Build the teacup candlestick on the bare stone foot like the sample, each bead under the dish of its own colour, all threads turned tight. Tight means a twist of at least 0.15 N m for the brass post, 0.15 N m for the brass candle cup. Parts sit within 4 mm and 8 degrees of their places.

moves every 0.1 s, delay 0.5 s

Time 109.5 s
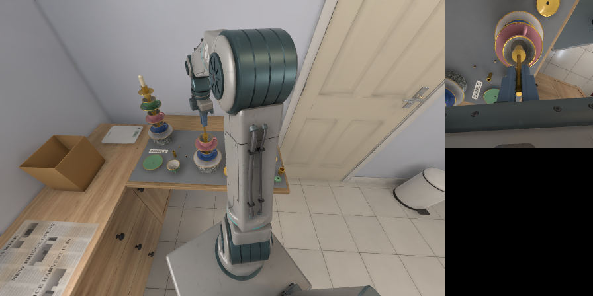C547 R483607383500600500522500402007e511521304 E469548

R501500501499562500500
R501500501499562500500
R501500501499562500500
R501500501500562500500
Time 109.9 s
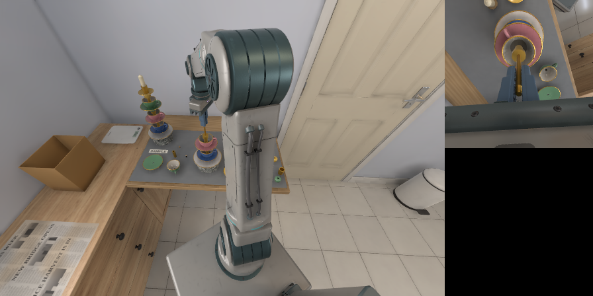C547 R483607383500600500442500419007e509521304 E469548

R501500501500563500500
R502500501499563500500
R502499502499562500500
R502500501499562500500
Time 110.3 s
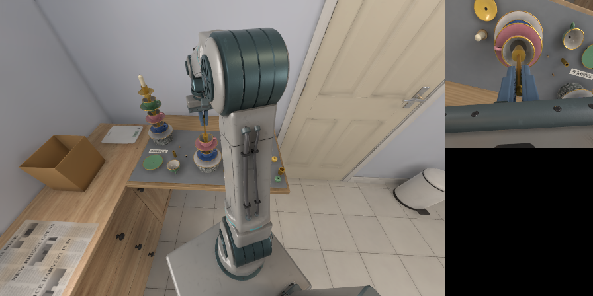C547 R483607383500600500402500479007e508521304 E469548

R501500501500562500500
R501500500500562500500
R501500501500562500500
R501499501500562500500
